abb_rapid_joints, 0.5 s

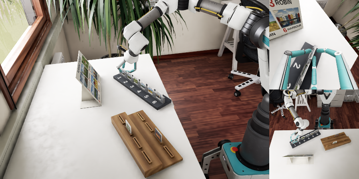R joints 119 40 -123 85 -111 78 13, 722 -365 64, 33 -51 -79, -82 -58 2, 22, tips 0 -18 200, 15 9 200, -15 9 200. Torso joints 213. Camera 647 819 744, 1 -82 -57, -100 2 -5
MoveAbsJ [119.2,40.1,-123.5,84.6,-111.5,77.6,12.6], vmax, fine, tool0;
g_MoveTo 21.9;
Set_thumb [0.0,-17.6,199.8];
Set_index [15.2,8.5,199.7];
Set_middle [-14.7,8.6,199.8];
Set_torso [213.5];

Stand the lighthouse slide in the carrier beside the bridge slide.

MoveAbsJ [127.4,44.9,-121.8,93.0,-108.9,84.7,11.1], vmax, fine, tool0;
g_MoveTo 50.2;
Set_thumb [0.0,-31.6,199.8];
Set_index [27.2,15.5,199.7];
Set_middle [-27.7,15.6,199.8];
